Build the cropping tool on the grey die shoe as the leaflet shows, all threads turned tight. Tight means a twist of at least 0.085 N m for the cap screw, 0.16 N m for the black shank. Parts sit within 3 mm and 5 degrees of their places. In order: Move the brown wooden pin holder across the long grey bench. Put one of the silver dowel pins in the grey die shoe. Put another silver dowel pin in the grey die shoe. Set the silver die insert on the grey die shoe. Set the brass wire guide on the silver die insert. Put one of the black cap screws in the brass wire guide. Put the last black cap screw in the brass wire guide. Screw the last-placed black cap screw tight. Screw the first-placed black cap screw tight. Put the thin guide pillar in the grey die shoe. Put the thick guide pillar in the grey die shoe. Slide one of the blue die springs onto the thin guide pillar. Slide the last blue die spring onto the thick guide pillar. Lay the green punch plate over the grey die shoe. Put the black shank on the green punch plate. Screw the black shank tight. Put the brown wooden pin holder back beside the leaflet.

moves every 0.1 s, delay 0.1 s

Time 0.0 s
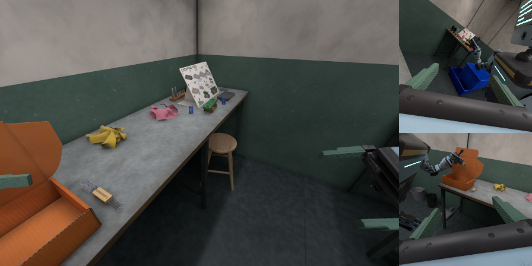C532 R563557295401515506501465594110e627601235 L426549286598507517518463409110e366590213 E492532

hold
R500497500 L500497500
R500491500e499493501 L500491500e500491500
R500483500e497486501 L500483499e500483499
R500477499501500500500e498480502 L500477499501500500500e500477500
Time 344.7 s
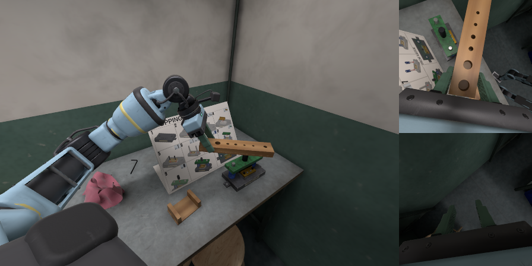C533 R627596228541591499500499400042e621557154 L518579353549587491481501402050e428570337 E536533

hold
hold
hold
hold
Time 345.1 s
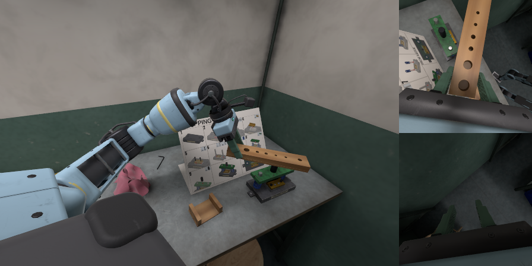C532 R626596210540591494487499401042e610557138 L535580349548587485468501405050e443571346 E544532

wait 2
L494495508500497499500
L487490519500494499500
L479483531500490500500
L473479539499487500500
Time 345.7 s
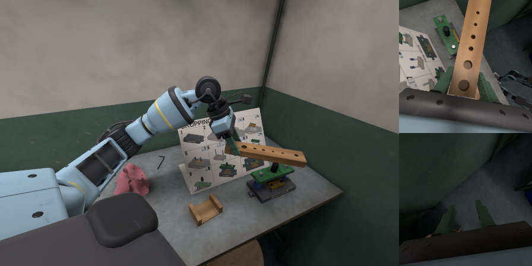C532 R626596210540591494487499401042e610557138 L531577355549586488474501403050e439568346 E544532

L469477545500485499500
L468477547500485499500
L468479547500485500500
L468481548500486500500
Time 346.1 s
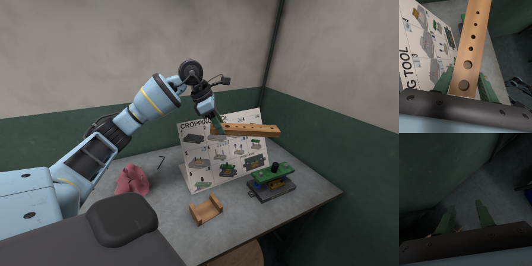C532 R626596210540591494487499401042e610557138 L518567374551586498496500400050e433562347 E544532

L467485549501486500500
L466489549501487500500
L465493550501487499500
L466497550500488499500
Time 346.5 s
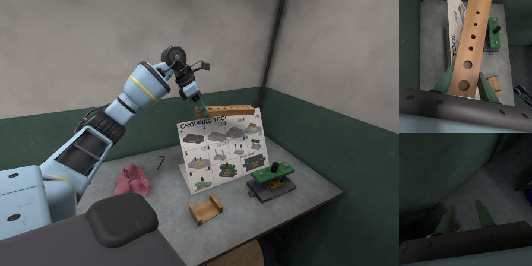C532 R626596210540591494487499401042e610557138 L504561396550586508516500401050e431557347 E544532

L467506549500489500500
L469517545501490500500
L474532535501492500500
L480544522501495500500
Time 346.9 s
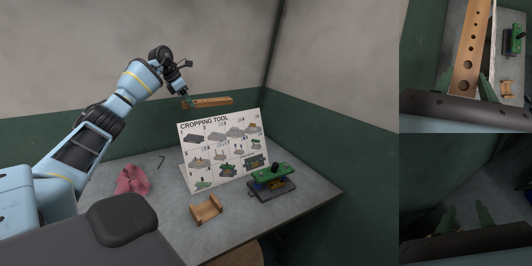C532 R626596210540591494487499401042e610557138 L491564414549586515530499405050e432554347 E544532

L488552510
L494554502
L497554499
L497555498
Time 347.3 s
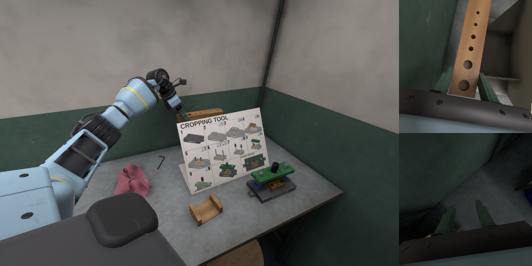C532 R626596210540591494487499401042e610557138 L485586420547586518535500406050e426562345 E544532

L496555498
L496553498
L498548498
L499542498
